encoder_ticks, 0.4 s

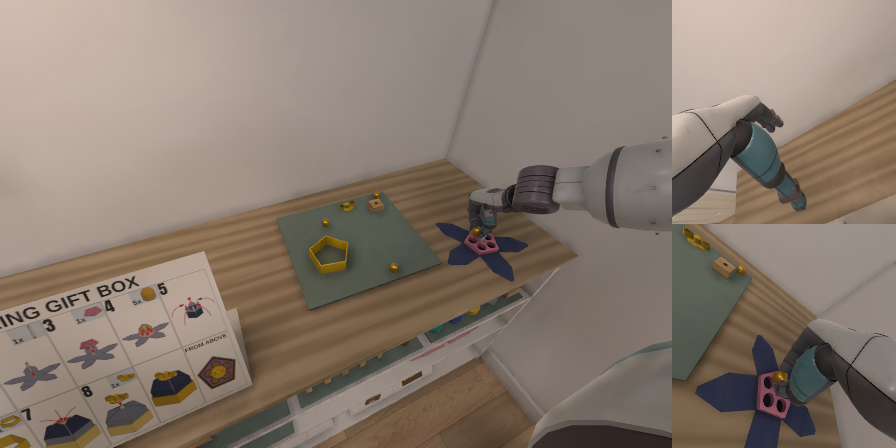R joints 34 98 -44 112 41 -40 62, 544 -648 890, -5 -16 -99, 96 -27 0, 7, tips 22 39 153, 24 77 155, 8 55 79. L joints 73 53 -23 110 56 -98 30, 713 370 1197, 0 0 -100, -100 0 0, 119, tips 22 14 152, 30 -130 154, 6 -130 154. Torso joints 494. Base. Head -24 44. Camera 182 -34 1464, 66 -29 -69, -41 -91 0
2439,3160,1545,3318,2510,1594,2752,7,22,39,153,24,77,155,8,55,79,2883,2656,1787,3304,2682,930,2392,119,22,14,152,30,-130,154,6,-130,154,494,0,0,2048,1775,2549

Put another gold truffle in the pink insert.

2435,3147,1542,3309,2497,1590,2756,0,23,45,151,25,71,153,8,55,79,2884,2656,1787,3304,2682,929,2392,119,22,14,152,30,-130,154,6,-130,154,494,0,0,2048,1776,2548
